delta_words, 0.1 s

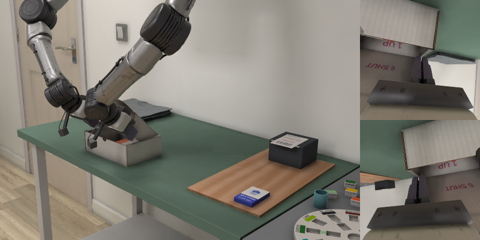R -154 434 1330, 49 70 52, -72 -2 70, 2. L -300 433 1468, 49 70 52, -75 3 67, 2. Base. Camera 1339, 0 28 96, 100 -1 0

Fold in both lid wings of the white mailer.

R right 0 tipaway 0 close 2 L down 1 tipaway 0 close 2 B500500500
